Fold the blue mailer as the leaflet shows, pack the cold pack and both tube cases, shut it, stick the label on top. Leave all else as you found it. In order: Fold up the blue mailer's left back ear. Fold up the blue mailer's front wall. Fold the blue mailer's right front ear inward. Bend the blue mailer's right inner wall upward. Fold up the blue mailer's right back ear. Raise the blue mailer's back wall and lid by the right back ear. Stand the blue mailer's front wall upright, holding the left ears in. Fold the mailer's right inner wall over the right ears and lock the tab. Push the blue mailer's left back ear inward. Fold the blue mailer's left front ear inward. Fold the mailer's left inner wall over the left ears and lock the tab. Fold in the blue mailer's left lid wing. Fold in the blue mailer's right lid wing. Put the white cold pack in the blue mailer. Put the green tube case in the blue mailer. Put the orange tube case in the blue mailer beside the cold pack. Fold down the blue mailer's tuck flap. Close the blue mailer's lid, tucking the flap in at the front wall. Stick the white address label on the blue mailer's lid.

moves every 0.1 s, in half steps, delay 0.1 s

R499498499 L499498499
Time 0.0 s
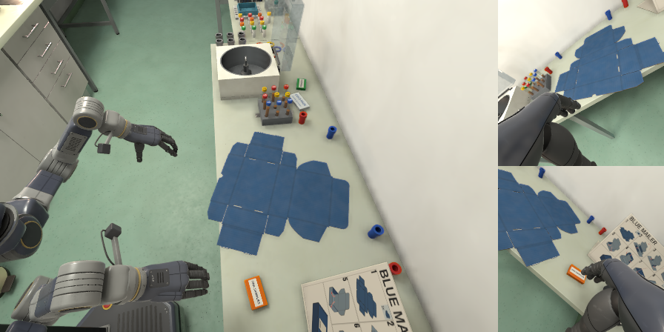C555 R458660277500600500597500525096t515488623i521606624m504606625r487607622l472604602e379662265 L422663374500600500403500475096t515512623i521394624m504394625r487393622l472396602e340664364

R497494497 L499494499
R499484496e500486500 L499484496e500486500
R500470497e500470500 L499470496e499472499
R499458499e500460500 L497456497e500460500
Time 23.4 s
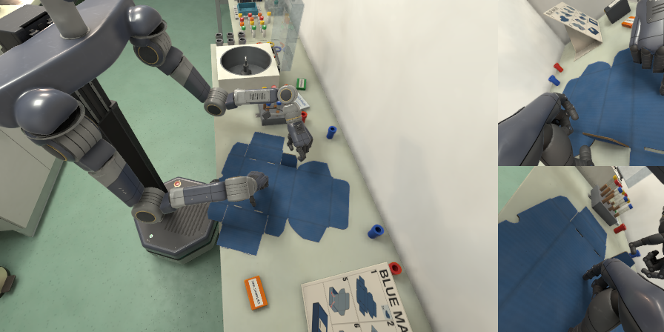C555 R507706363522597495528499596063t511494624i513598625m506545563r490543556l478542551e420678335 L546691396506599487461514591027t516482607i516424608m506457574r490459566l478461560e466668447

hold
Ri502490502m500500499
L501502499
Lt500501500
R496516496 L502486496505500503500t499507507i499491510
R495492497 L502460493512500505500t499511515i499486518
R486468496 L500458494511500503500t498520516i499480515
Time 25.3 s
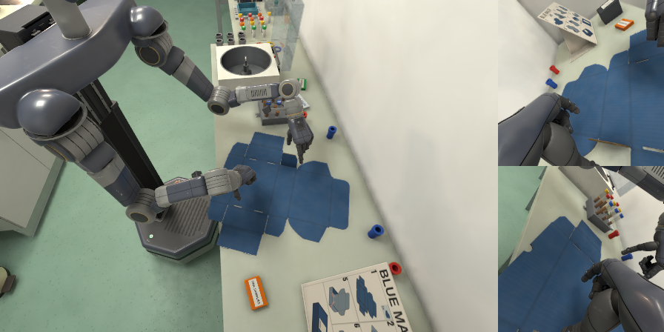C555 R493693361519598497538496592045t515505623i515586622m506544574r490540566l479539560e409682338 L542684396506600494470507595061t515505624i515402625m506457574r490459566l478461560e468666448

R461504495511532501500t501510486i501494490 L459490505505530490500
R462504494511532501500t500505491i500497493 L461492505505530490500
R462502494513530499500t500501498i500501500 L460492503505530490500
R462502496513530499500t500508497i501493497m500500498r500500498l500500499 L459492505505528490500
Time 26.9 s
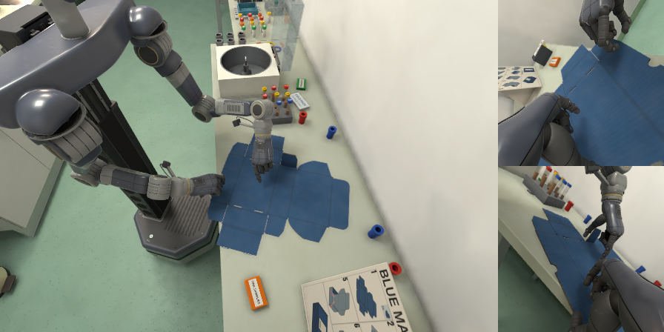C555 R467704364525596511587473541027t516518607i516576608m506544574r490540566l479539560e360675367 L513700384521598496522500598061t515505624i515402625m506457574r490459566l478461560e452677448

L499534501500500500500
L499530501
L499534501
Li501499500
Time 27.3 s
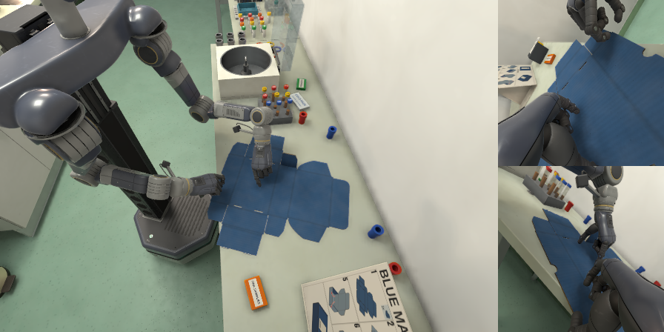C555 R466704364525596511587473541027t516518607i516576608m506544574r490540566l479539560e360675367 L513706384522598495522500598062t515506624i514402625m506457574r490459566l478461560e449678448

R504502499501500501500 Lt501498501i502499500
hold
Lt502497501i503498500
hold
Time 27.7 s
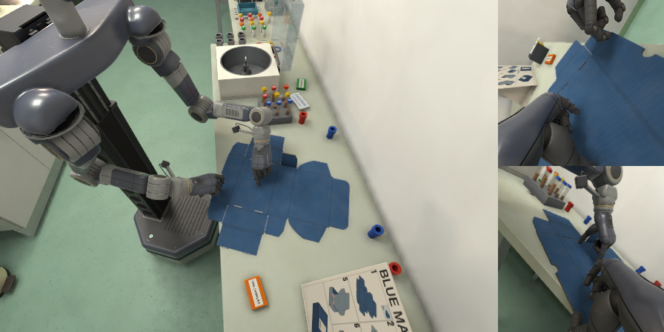C555 R466704364525596512587473541027t516518607i516576608m506544574r490540566l479539560e361676367 L512706384522597495521501598062t514506624i514403625m506457574r490459566l478461560e449678448

R504502499 Li503498500
R509502498 Lt502496501i503498500
R510502499 Li503498500
R507502499 Lt502496501
Lt502496501i503498500
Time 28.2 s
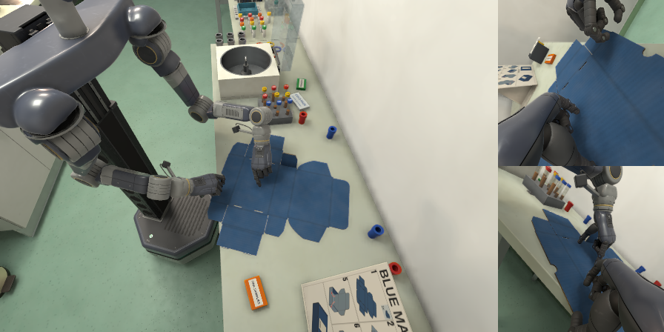C555 R467704364525596512587473541027t516518607i516576608m506544574r490540566l479539560e361676366 L513706384522597495521500598062t514506624i514402626m506457574r490459566l478461560e449678448

hold
Li504498500
R503512497 Lt503496500
R503532497 Lt503495500i504498499
R507538496
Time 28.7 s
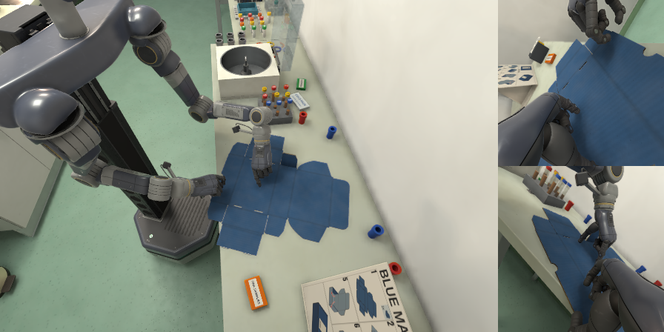C555 R467706364525596512587473541027t516518607i516576608m506544574r490540566l479539560e361676366 L513705384522597495521500598062t515506624i515402626m506457574r490459566l478461560e449678448

R515528492 Lt502495501i503498499
R522516491
R527506492
R526494493 Lt502494502i503499501
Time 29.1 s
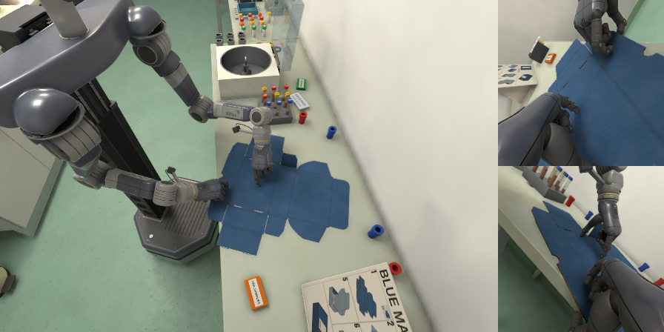C555 R471711362525596512587473541028t517517607i516576607m506544574r490540566l479539560e364678364 L513706384522597495521500598062t515506624i515401624m506457574r490459566l478461560e449678448

R519482494 Li502499501
R513470496
R517458495
R527452492t498501499 Lt502494501
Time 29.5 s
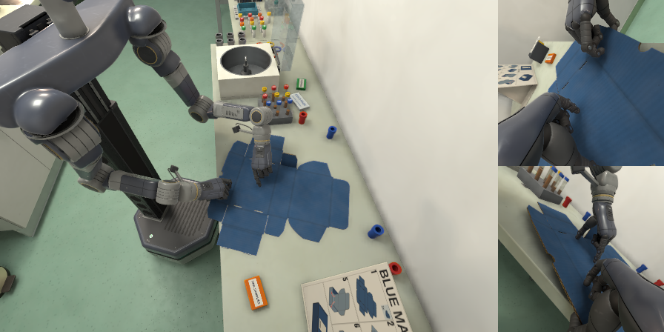C555 R474705361525596512587473541029t517516608i516576608m506544574r490540566l479539560e368680362 L513705384522597495521500598062t515505624i515401626m506457574r490459566l478461560e449678448

R539448489
R553452487t498502498 Li503499500
R565462482t498503498
R572480481498500504500t497503498
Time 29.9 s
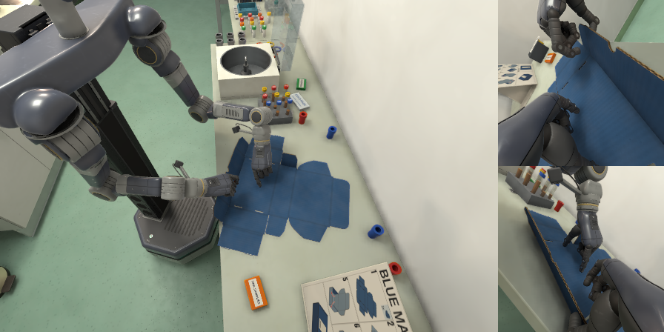C555 R482696359525596512587472541029t517516607i516576608m506544574r490540566l479539560e377683356 L513706384522597496521500598062t515505624i514401625m506457574r490459566l478461560e449678448

R578500482497500508500 Lt502494501
R573518483494500514500
R563532484491500516500 Li504500500
R546530488494500514500
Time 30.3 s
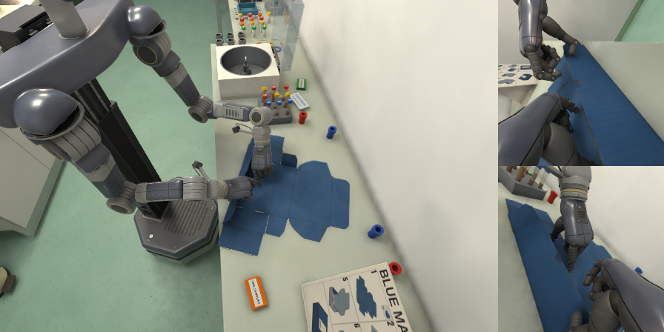C555 R497698355516598507589483542027t516518606i516576608m506544574r490540566l479539560e398684343 L513706384522597496520500598062t515505624i515401625m506457574r490459566l478461560e449678448

hold
R496500501500500497500t497501499 Li504502501
R471484507505500488500
R450476513508500482500
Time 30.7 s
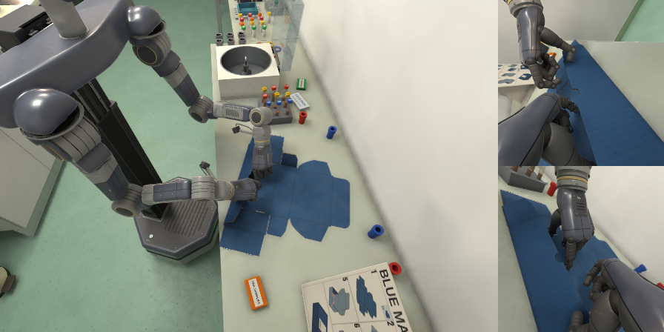C555 R497698355515599507589483542026t515519606i516576608m506544574r490540566l479539560e400684342 L513706384522597496520500598062t515505624i515400625m506457574r490459566l478461560e449678448

R438482515510500481500 Li504502501
R434498516508498485500 Lt502493502i504503502
R432512517506500486500t500498500
R448514514505500490500t501498501e429480558 Li504503501
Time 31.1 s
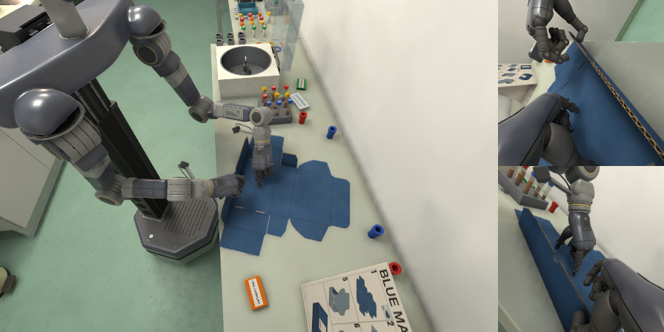C555 R484695358528595513586469541025t514519606i516576608m506544574r490540566l479539560e382684353 L513706384522597496520500598062t515505624i515401626m506457574r490459566l478461560e449678448

Rt502498501 Lt502495501i503501500
R499502501 Lt501488502i501510502m500500499r500500499l501500498
Lt501478502i501521503m500500497r500500497
Lt501477501i501522503l501500497
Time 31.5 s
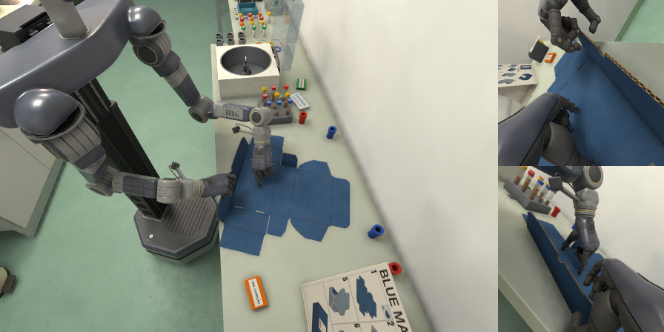C555 R479697360531594514585466540028t516517607i516576608m506544574r490540566l479539560e373681360 L513706384522597496521500598062t514505625i513401625m506456573r490459565l479461558e449678448

Lt501479502i502520503m500500497r500500497
Li503518503m500500497r500500497l501500497
R503504500 Lt502482502i503516503m500500497
Li503515503m500500497r500500497l500500498
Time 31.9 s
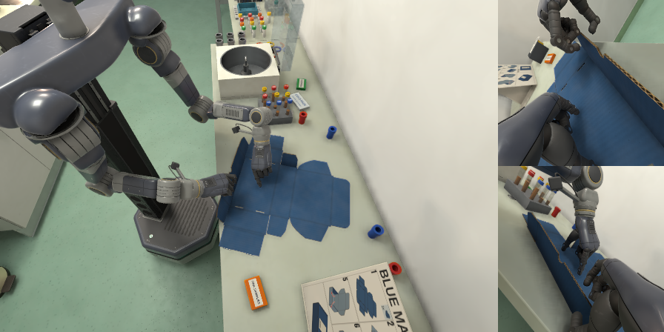C555 R479697360531594514585466540028t516517607i516576608m506544574r490540566l479539560e373681360 L513706383522597495521500598060t513504625i513403626m506456569r490460561l479461555e449678448

Lm500500497l500500498
Lt503477501i503521502m500500497r500499497l500500498
Lt503473501i503523502m500500497l500499498
R502502496 Li503524502m500500497r500499498
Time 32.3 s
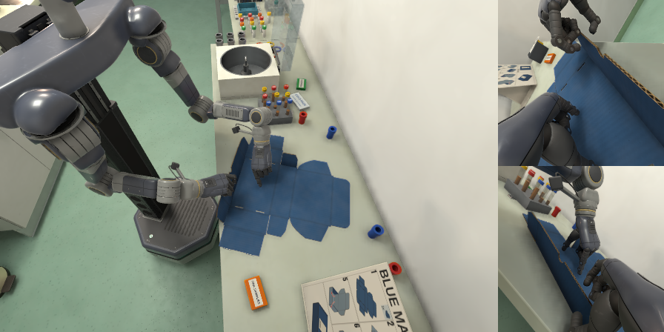C555 R479697360531594514585466540028t516517607i516576608m506544574r490540566l479539560e373681360 L513705383522597495521500598057t512502625i513405626m506456565r490459558l479460553e449678448

R495502464503504495500 Lt503476501i503522502m500499498l500499499
R488500430505508490500 Lt503482501i503516501r499499498l500499499
R484500415506508489500 Lt504487501i503511501m500499499
R489500419506506489500 Lt504492501i503507501l500499499
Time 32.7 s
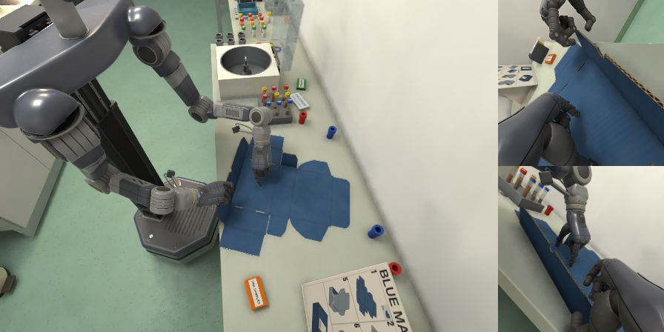C555 R477696350536592515584460536028t516517607i516576608m506544574r490540566l479539560e372681363 L513705383523597495521500598052t511499625i512407627m506456563r490458557l478459552e449678448

R517502444 Lt504496501i503504501r500499499
R548504470499498501500 Lt504499501i503502501r500499500
R562504485497494505500 Lt504501500i503500500m500500502r500500501l501500501
R564502488498494504500 Lt504502500i503498500m500501503r500501503l501501502
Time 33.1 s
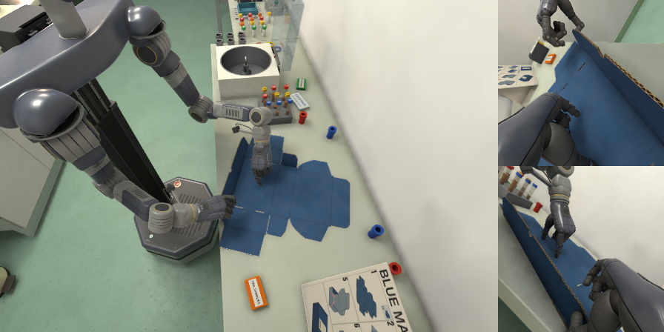C555 R483697339539591517583458536028t516517607i516576608m506544574r490540566l479539560e382684356 L513705383523597495521500598053t511499625i513407627m506455563r490457556l478458551e449678448

R561502499499494501500 Li502499500m500501504r500501503l501501503
R559502512499494501500t500501500 Li502498500m500501504r500501503
R554500524499494501500 Lt503503500i502497500m500500503r500500503l500501503
R548498535 Lm500500503
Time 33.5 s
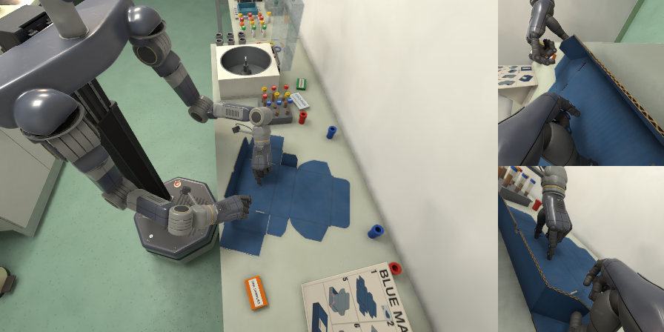C555 R496697341536591518582459540028t516517607i516576608m506544574r490540566l479539560e391685348 L513705383523597495521500598052t512499625i513407627m506456568r490459560l479460554e449678448

R536496546498500504500 Lt503504500i502496499m500500503r500500503l500501502
R524496554497504508500 Lr500501502l501500502
R509496559494508514500t500500499 Lm500500502r500501502
R497498559492510518500
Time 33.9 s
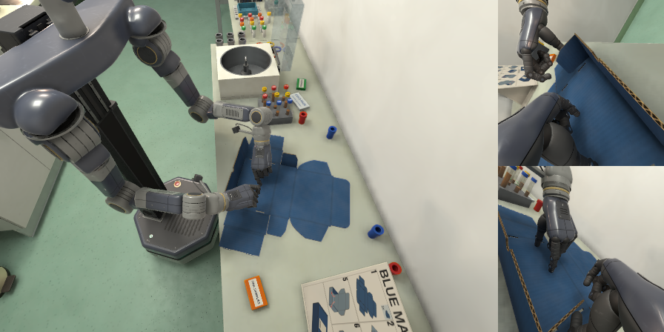C555 R500696352531594514585466539027t516518607i516576608m506544574r490540566l479539560e394685346 L513705383523597495521500598053t511499625i513407626m506456571r490459563l479460557e449678448

R481504554490510519500t500500499 Lm500500501r500500501l500500501
R472510547492510518500 Lt503505499m500500501r500500501
R465514542493508519500
R464516538495508518500 Li502496500m500500501
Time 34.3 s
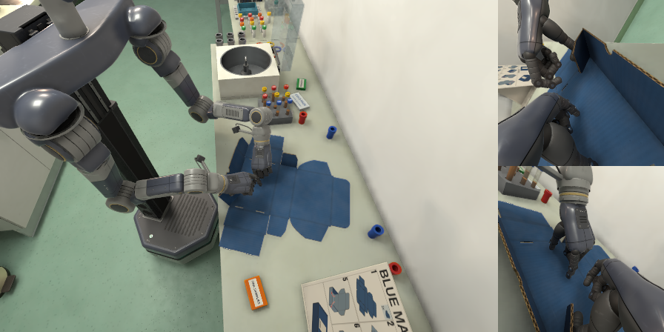C555 R493697363518598507592481535027t515518606i516576608m506544574r490540566l479539560e392685346 L513705383523597495521500598053t511499625i513407626m506456572r490460564l479460558e449678448

R477510523497506511500
R497502505500500503500t501499500
R525492477505492493500 Lr500500501
R542482451507484483500
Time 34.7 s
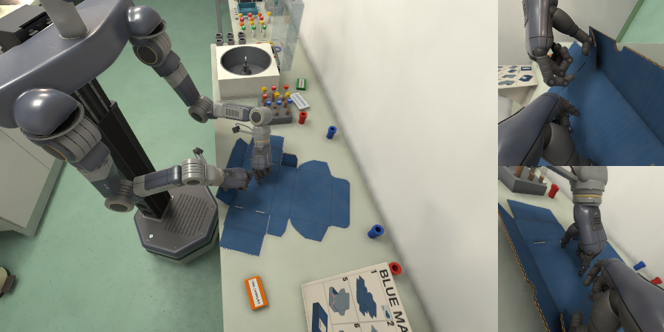C555 R492697364516599506592483535027t516518606i516576608m506544574r490540566l479539560e392685346 L513705383523597495521500598052t511499625i513407626m506456573r490460564l479460558e449678448

R538482434508482479500 Lt504505500l500500501
R521486425510482478500
R497488425513480478500 Li502495499
R477490426512478481500
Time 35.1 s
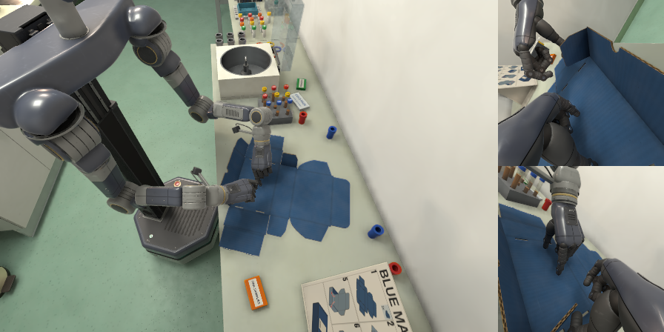C555 R497693349530594517582465546027t516518606i516576608m506544574r490540566l479539560e395685345 L513705383523597495521500598052t511499625i513407626m506456573r490460565l478460559e449678448

R483498418503476492500
R498508408496474504500
R507516405491478514500
R508522407488484516500
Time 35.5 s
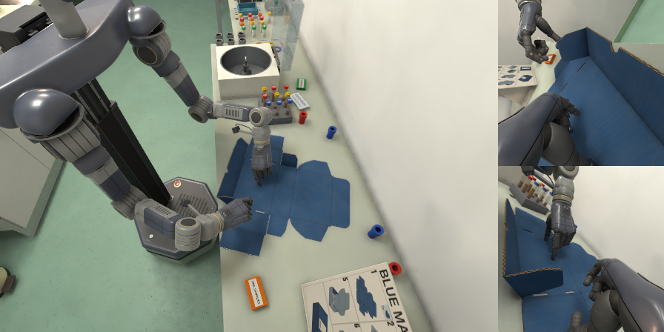C555 R494694329527594521573466560027t516518606i516576608m506544574r490540566l479539560e404683337 L513705383523597495521500598054t511499625i513405626m506456573r490460565l478460559e449678448

R508530410483492520500
R508536415480498523500e534476445
R506544438483500517500
R504546462489500512500
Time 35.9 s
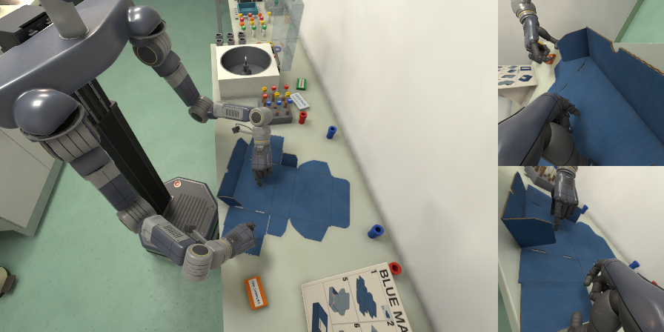C555 R495702311512599511574484566027t516518606i516576608m506544574r490540566l479539560e412678326 L513705383522597495521500598054t511500625i513406626m506456573r490460565l478460559e449678448

R502530485493500507500
R504510496
hold
hold
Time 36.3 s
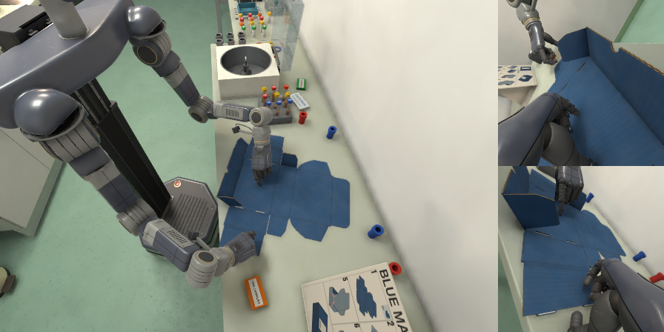C555 R495706309509599508574488566027t516518606i516576608m506544574r490540566l479539560e413678325 L513705383523597495521500598054t511500625i513406626m506456573r490460565l478460559e449678448

hold
R501502501
hold
R500500503
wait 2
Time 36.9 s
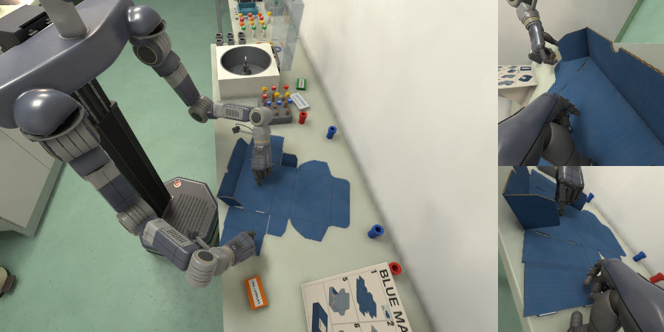C555 R494706309509599508574488566027t516518606i516576608m506544574r490540566l479539560e412678325 L513705383522597495521500598054t511500625i513406626m506456573r490460565l478460559e449678448

hold
R504512502
R504522504
R504524504
R503522503
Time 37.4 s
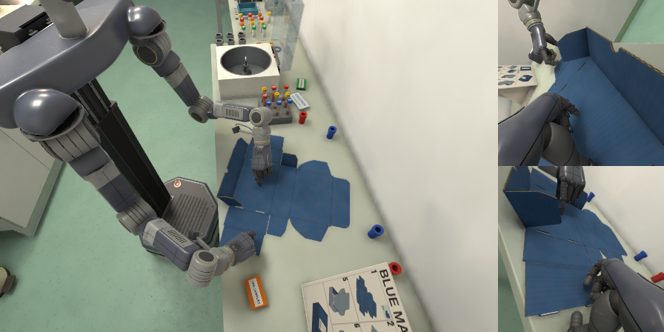C555 R495709309509599508574488566027t516518606i516576608m506544574r490540566l479539560e412678326 L513705383522597495521500598054t511500625i513406626m506456573r490460565l478460559e449678448

R502514509
R505512514501500501500
R506512519
R506510519
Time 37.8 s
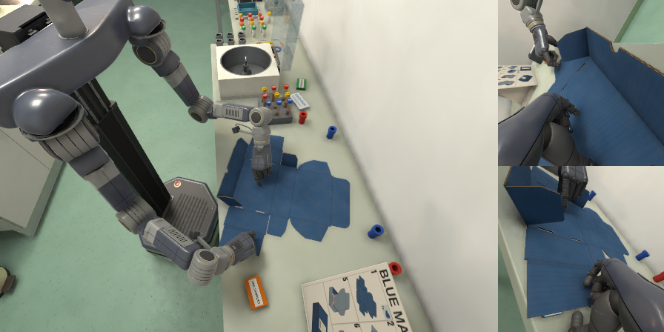C555 R495710310509599507574488566027t515518606i516576608m506544574r490540566l479539560e412679327 L513705383523597495521500598054t511499625i513406626m506456573r490460565l478460559e449678448

R505504514t501499501
R504496513504500499500
R504488510506500495500t503500500
R504480510509500489500t504501499
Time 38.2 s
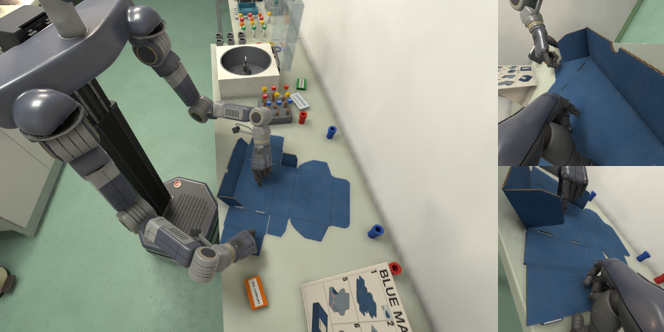C555 R495709312510599508574487566029t513516608i516576608m506544574r490540566l479539560e411679327 L513705383522597495521500598054t511500625i513406626m506456573r490460565l478460559e449678448

R504474513512500487500t504502499
R503470516516500485500t505503498
R505468520518500484500t505504498
R506468524517500483500t506504498
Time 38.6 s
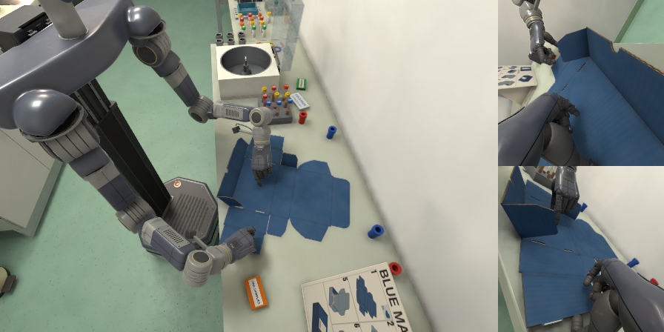C555 R496702312520596517572473564030t514515607i516576608m506544574r490540566l479539560e410679328 L513705383522597495521500598054t511500625i513406626m506456573r490460565l478460559e449678448

R507468532515498484500t506504498
R509468540515498487500
R513474547512500489500
R515482553
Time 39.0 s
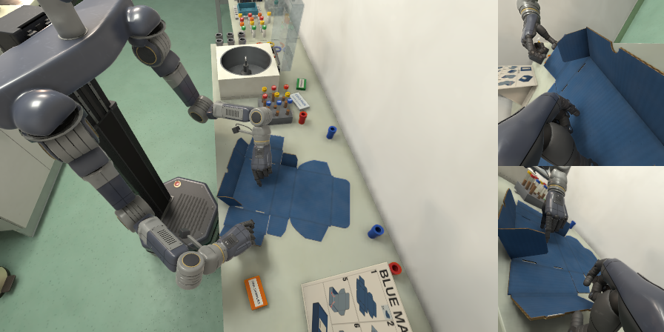C555 R497693317531591527568459561025t517520605i516576608m506544574r490540566l479539560e409680331 L513705383523597495521500598054t511500625i513406626m506456573r490460565l478460559e449678448

R517496558498500504500
R517506558494500511500t502498501
R511510539t501496501
Rt500495502
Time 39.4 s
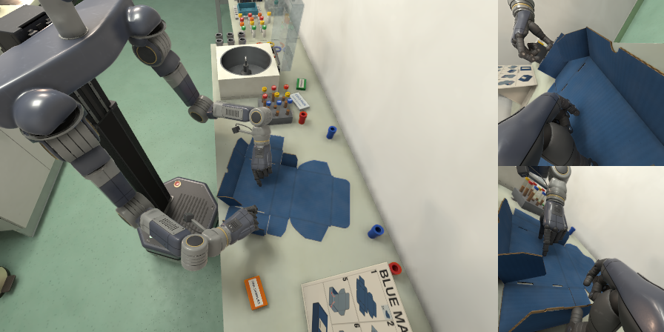C555 R499691327529592525569461561023t519522605i516576608m506544574r490540566l479539560e409681333 L513705383523597495521500598054t511499625i513405626m506456573r490460565l478460559e449678448

R501510504500500500500t500494502
Rt499496501
hold
Rt499499500
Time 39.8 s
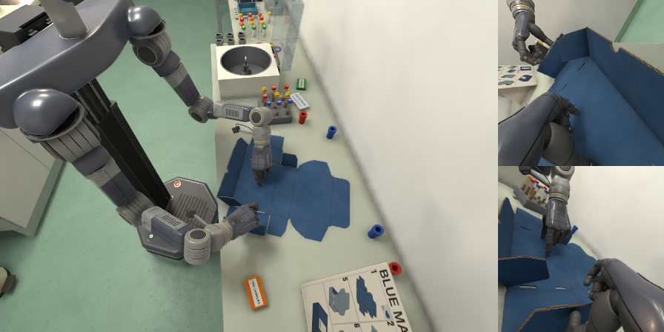C555 R499692329528593525569462562028t518516607i516576608m506544574r490540566l479539560e408681333 L513705383523597495521500598054t511499625i513405626m506456573r490460565l478460559e449678448

Rt499500500
hold
R503502500499496501500t499500500i501495500
R500506497494488505500t499500500
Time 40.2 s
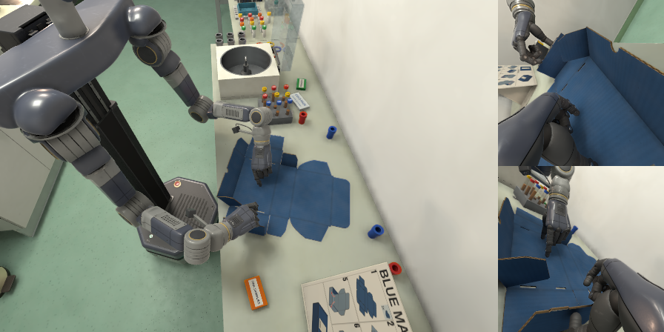C555 R499692329528593525569462562029t517516607i516576608m506544574r490540566l479539560e409681333 L513705383523597495521500598054t511499625i513405626m506456573r490460565l478460559e449678448

R497508494490480509500i500495500
R497508494488478508500i500495500
R497508494488478508500i500495500
R496508496488478508500i500495500
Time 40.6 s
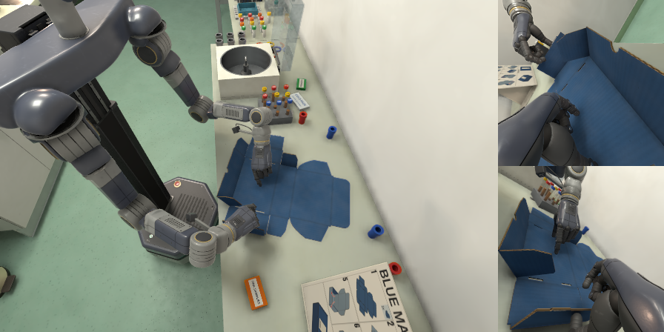C555 R498693327521595522562470572026t516515607i517570608m506544574r490540566l479539560e412679329 L513705383522597495521500598054t511499625i513405626m506456573r490460565l478460559e449678448

R496508496488478508500i500495500
R496508496488480508500i500495500
R496508496488480508500i500495500
R496508496490478509500i500495500
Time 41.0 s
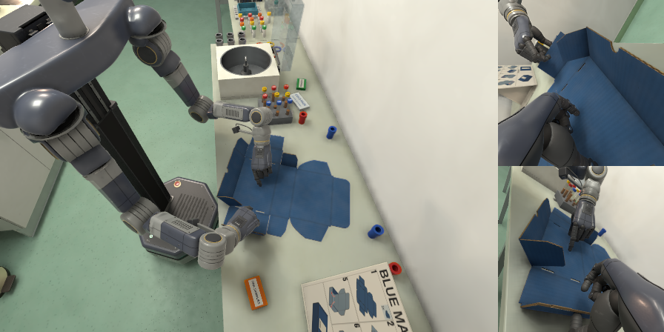C555 R496695326512598515549481585023t516515607i518563608m506544574r490540566l479539560e418676324 L513705383522597495521500598054t511499625i513405626m506456573r490460565l478460559e449678448

R496506496490478509500i501495500
R496508496488478508500i501495500
R497506497490482506500i501495500
Ri500495500
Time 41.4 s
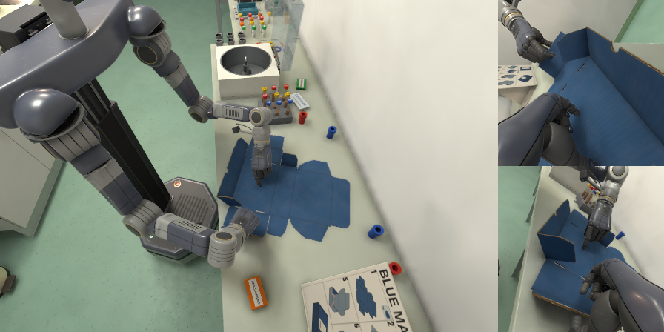C555 R494696324504600509537490593020t516515607i519558608m506544574r490540566l479539560e421673321 L513705383522597495521500598054t511499625i513405626m506456573r490460565l478460559e449678448

R503502500i500495500
Rt500502500i500499499
Rt500508499i501495496m500500498r500500498l500500498
Rt501515497i502490492m500500497r500500497l501500497
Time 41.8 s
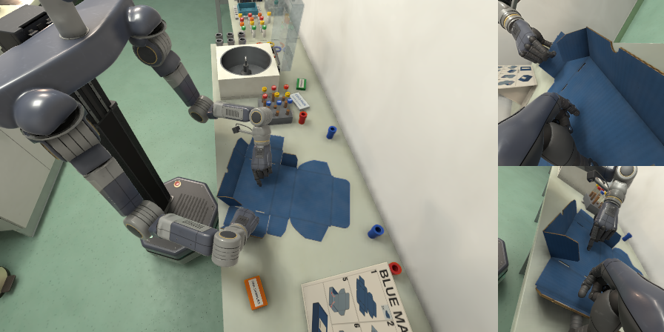C555 R494697324503600507533493594018t516516607i519553608m506544574r490540566l479539560e422672321 L513705383522597495521500598054t511499625i513405626m506456573r490460565l478460559e449678448

Rt502519495i503486490m500500497r500500497
Ri502490493m500500497r500500497l501501497
Rt502517493i502488494m500500497r500500497
Rt502516493m500500497r500500497l500500498
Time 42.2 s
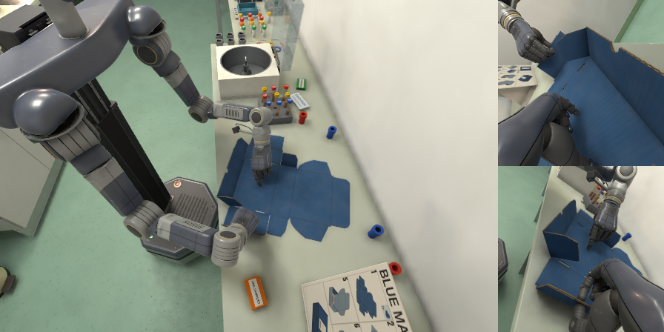C555 R494697324503600507533493594000t517530605i521545601m506544571r490540563l479539557e422672321 L513705383522597495521500598054t511499625i513405626m506456573r490460565l478460559e449678448

Rt502516491i503486491m500500497r500500497l500500498
Ri503485488m500500497l500500498
Rm500500497r500501497l500501498
R504498502
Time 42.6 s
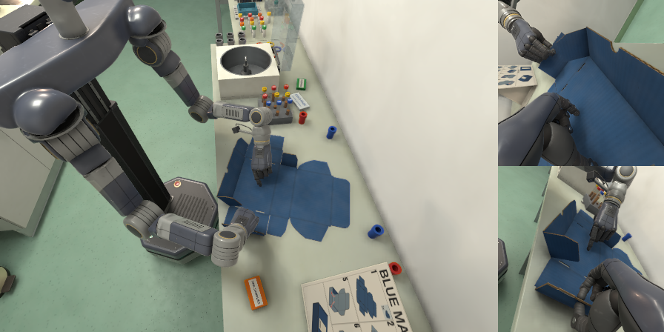C555 R494697324503600507533492594000t517532608i520546605m507544567r490540559l479540554e422672321 L513705383523597495521500598054t511499625i513405626m506456573r490460565l478460559e449678448

R507474507m500500497l500501498
R509448516m500501498r499501499
R511440528
R513442539
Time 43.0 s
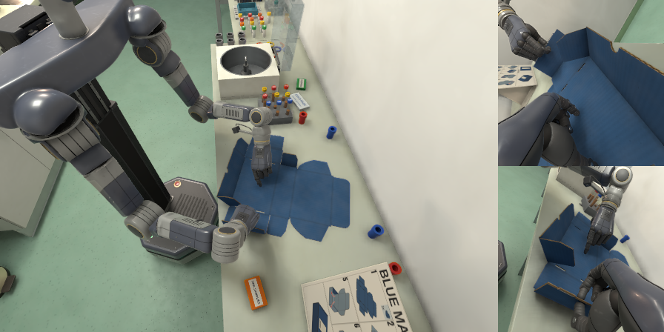C555 R495689326503600507533492594000t516533608i520546605m507544563r490541557l478541552e425671320 L513705383523597495521500598054t511499625i513405626m506456573r490460565l478460559e449678448

R516450548m500501499r500501499l500501499
R517460555i504484486
R513476539
R509490516
